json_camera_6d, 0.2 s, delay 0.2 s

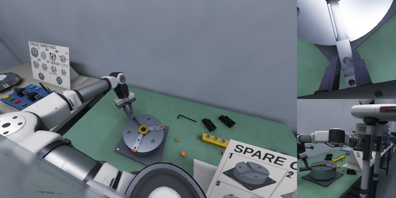R -117 86 615, 18 85 50, -78 43 -45, 22. Base. Camera 614, 0 -72 -70
{"arm": {"position": [-0.117, 0.086, 0.615], "rotation": [0.601, 0.312, -0.736, -0.779, 0.434, -0.453], "gripper": 0.022}, "base": [0.000, 0.000, 0.000]}

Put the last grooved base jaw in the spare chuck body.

{"arm": {"position": [-0.101, 0.098, 0.600], "rotation": [0.601, 0.312, -0.735, -0.779, 0.434, -0.452], "gripper": 0.000}, "base": [0.000, 0.000, 0.000]}
